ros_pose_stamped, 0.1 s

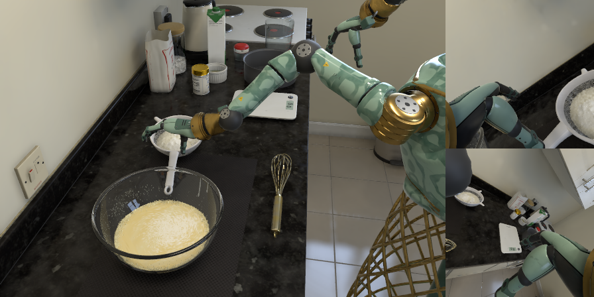R 323 66 291, 0 0 -100, 100 0 0, 81, tips 13 -10 103, 18 89 104, 3 90 105. L 485 492 113, 45 23 -86, -52 -72 -46, 81, tips 13 10 103, 18 -89 104, 3 -90 105. Camera -299 851 699, 67 -46 -58, -57 -82 -1
right_pose: {position: {x: 0.3227, y: 0.0655, z: 0.2909}, orientation: {x: -0.707, y: -0.707, z: 0.002, w: 0.000}}
right_gripper: {position: 0.0806}
right_thumb: {thumb_x: 0.0126, thumb_y: -0.0103, thumb_z: 0.1033}
right_index: {index_x: 0.0178, index_y: 0.0890, index_z: 0.1043}
right_middle: {middle_x: 0.0034, middle_y: 0.0896, middle_z: 0.1053}
left_pose: {position: {x: 0.4849, y: 0.4924, z: 0.1126}, orientation: {x: -0.911, y: 0.320, z: -0.178, w: 0.189}}
left_gripper: {position: 0.0806}
left_thumb: {thumb_x: 0.0127, thumb_y: 0.0104, thumb_z: 0.1033}
left_index: {index_x: 0.0178, index_y: -0.0890, index_z: 0.1043}
left_middle: {middle_x: 0.0034, middle_y: -0.0895, middle_z: 0.1052}

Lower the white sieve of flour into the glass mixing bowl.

right_pose: {position: {x: 0.3227, y: 0.0656, z: 0.2909}, orientation: {x: -0.707, y: -0.707, z: 0.002, w: 0.000}}
left_pose: {position: {x: 0.4849, y: 0.4925, z: 0.1126}, orientation: {x: -0.911, y: 0.320, z: -0.178, w: 0.189}}
left_gripper: {position: 0.0794}
left_thumb: {thumb_x: 0.0423, thumb_y: -0.0121, thumb_z: 0.1023}
left_index: {index_x: 0.0193, index_y: -0.0990, index_z: 0.0998}
left_middle: {middle_x: 0.0034, middle_y: -0.0970, middle_z: 0.1037}
